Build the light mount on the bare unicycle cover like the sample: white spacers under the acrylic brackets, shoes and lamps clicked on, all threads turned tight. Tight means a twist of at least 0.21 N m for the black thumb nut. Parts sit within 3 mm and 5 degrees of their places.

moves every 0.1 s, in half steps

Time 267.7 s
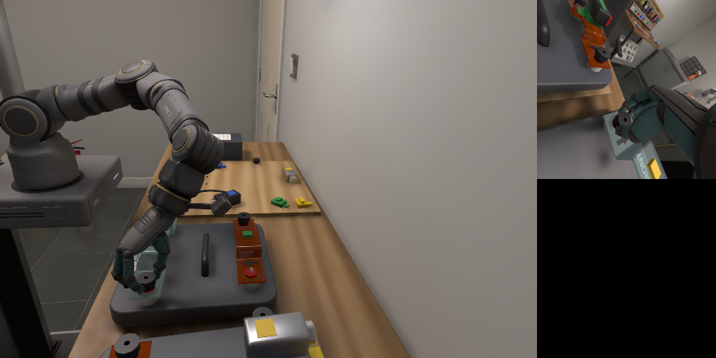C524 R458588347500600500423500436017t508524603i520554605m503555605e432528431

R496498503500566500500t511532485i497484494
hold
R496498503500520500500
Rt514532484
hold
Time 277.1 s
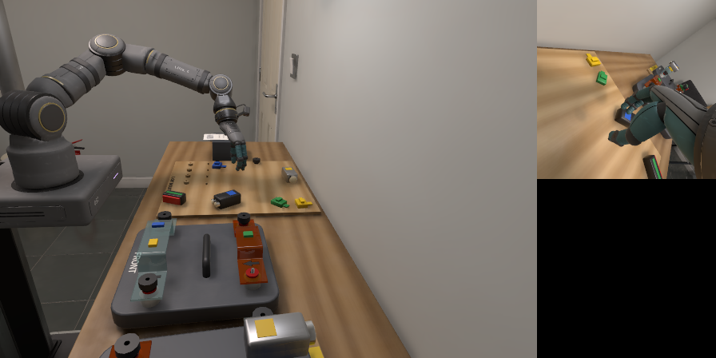C524 R483583463500600499545500411042t513512605i520567606m506567605e393517483

R536528665503440499500
R537532663503440499500
R539532664502440501500
R540532662502442501500e532558509
R540530662503442499500e542564503
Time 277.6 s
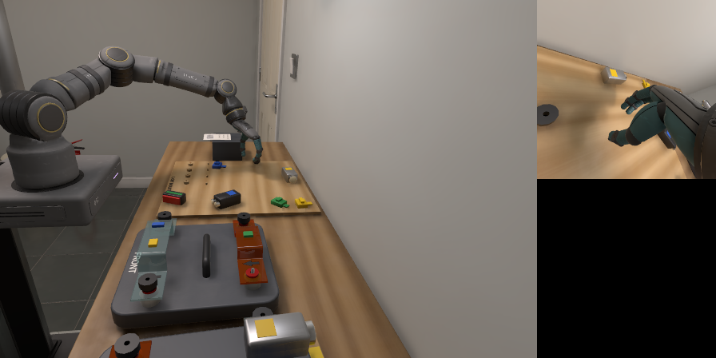C524 R490589498499600499578500438042t513512605i520567606m506567605e396524485

R534532648503446499500
R527534616503458499500
R520528575503472499500
R511518538
R507508513501494498500
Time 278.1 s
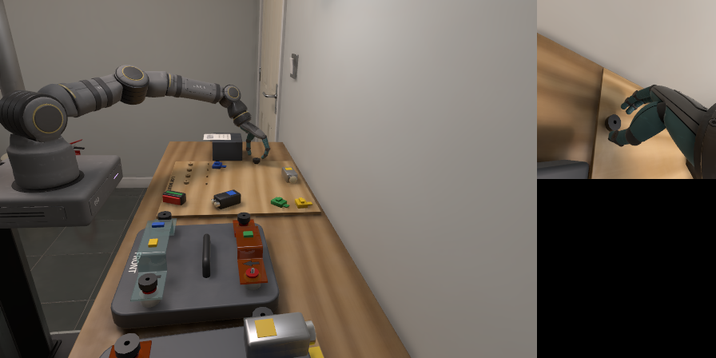C524 R495595518500600500591500459042t513512605i520567606m506567605e404536484

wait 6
R502498497
hold
hold
hold
R498508499502498501500t500502500i500497500m500497500
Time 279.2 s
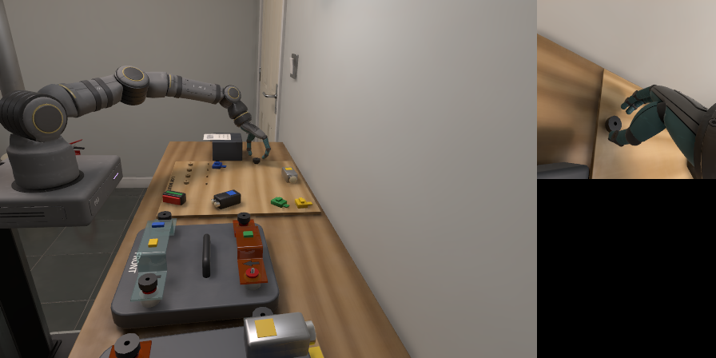C524 R495595518500600500591500459042t513512605i520567606m506567605e404536484

R497520498t500505500i500495500m500495500
R497526498i500495500m500495500
R498524499t500505500i500494500m500495500
Rt500504500i500494500m500495500
R501508498t500505500i500494500m500495500
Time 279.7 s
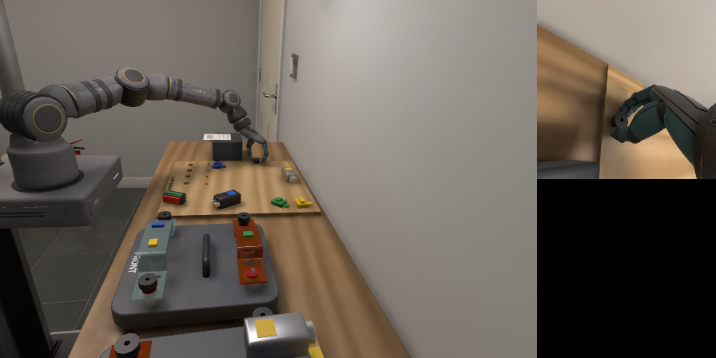C524 R495599518500600501591500460028t513518605i520558606m506559605e404538485

Rt500505500i500494500m500495500
Rt500505500i500494500m500495500
Rt500500499i500498500m500495500
Rt500504499i499498499m500499499
Rt500509498i499496499m499498499
Rt501515497i499494498m499496498
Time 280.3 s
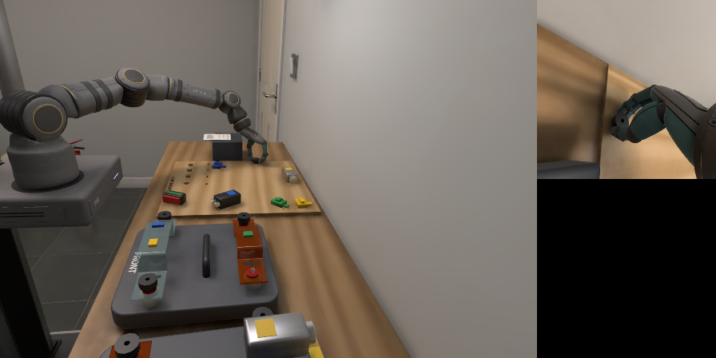C524 R495600518500600501591500460022t513520605i520554606m506555605e404538485

R499492497m499495498
R499480497i499493498m500494498
R499452497
R497424496
R497402496
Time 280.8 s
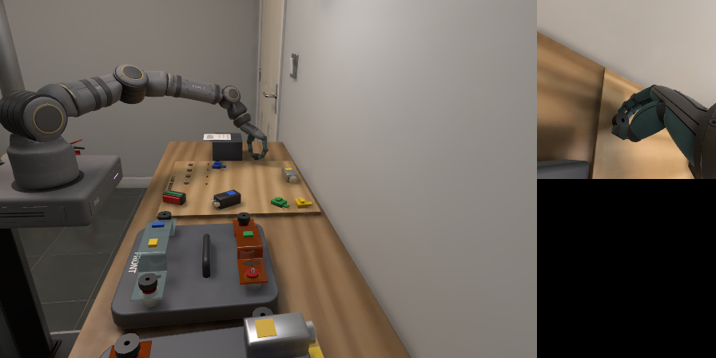C524 R495595518500600501592500460020t513522605i520554605m505555605e403534484

R497398496
R499426497
hold
hold
R501496498
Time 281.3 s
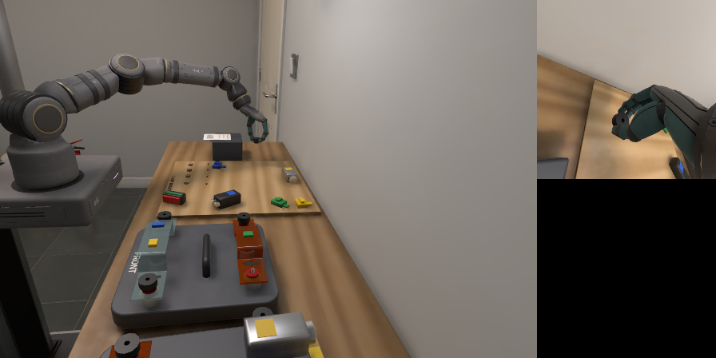C524 R494580517500600501591500460020t513522605i520554605m505555605e403529483

hold
hold
B500496500
B500486500
B500471501
B500456501
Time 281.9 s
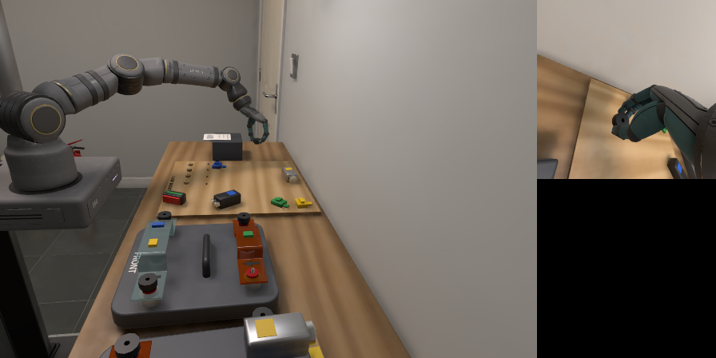C524 R495580513500600500591500460020t513522605i520554605m505555605e404528478

B500445501
B500438501
B501438502
B501442502
B500451501
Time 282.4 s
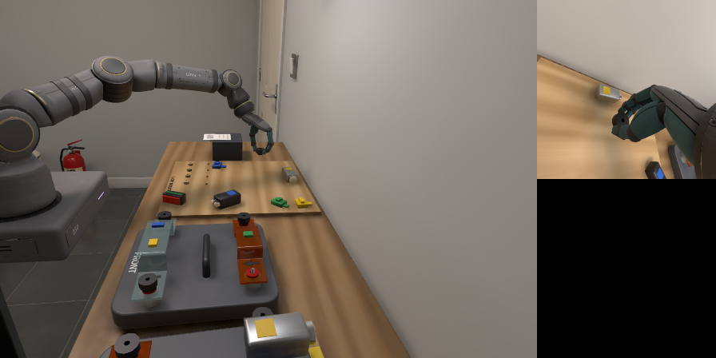C524 R498580484500600501592501460020t513522605i520554605m505555605e407528449

B500463501
B500479501
hold
hold
hold
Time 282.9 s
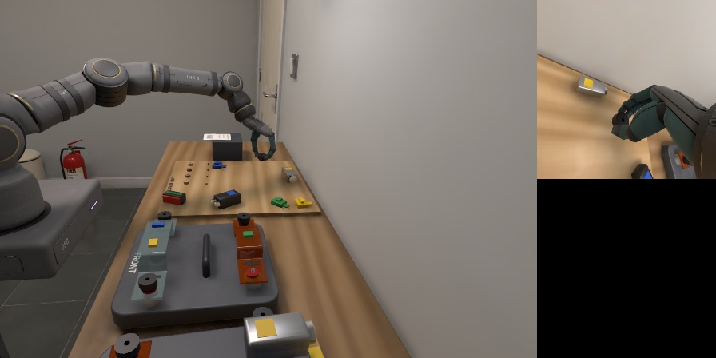C524 R500580475500600501592500460020t513522605i520554605m505555605e409529439

hold
hold
hold
hold
R501490478500490500500
R500482454500478500500
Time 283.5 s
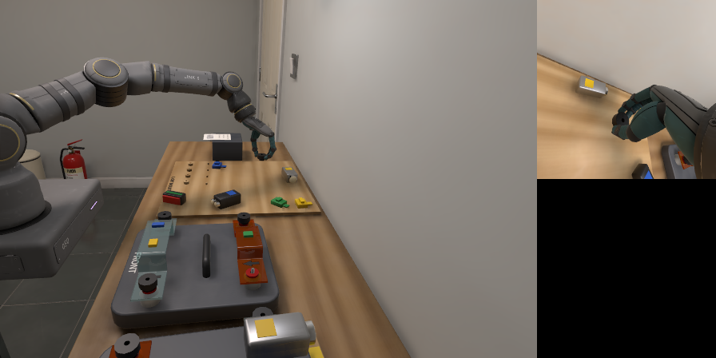C524 R500580474500600500592500461020t513522605i520554605m505555605e408528439

R499474412500456500500
R499474375500438500500
R495476348500424500500
R495480337499418502500
R492482338499416502500
